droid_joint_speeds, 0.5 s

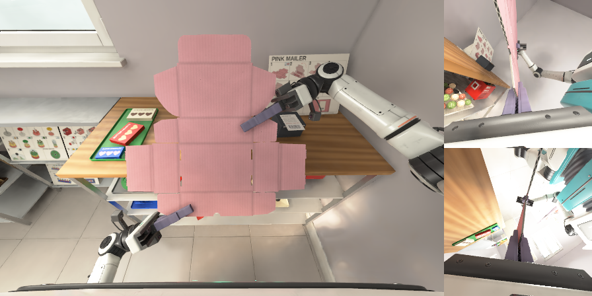R joints 71 37 -62 71 135 -87 143, 485 -69 1076, -32 86 -41, -80 -1 60, 3. L joints -22 5 11 94 119 -87 -60, 313 100 896, 33 -89 31, -70 -1 72, 3. Torso joints 389. Base. Head 0 48. Camera 149 0 1356, 67 0 -74, 0 -100 0

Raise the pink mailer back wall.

[-0.07, -0.15, -0.01, -0.30, -0.21, 0.06, -0.49, 1.00, -0.24, 0.19, -0.08, 0.51, -0.24, 0.59, 1.30, 1.00, 0.000, 0.000, 0.000, 0.000, 0.00, 0.00]
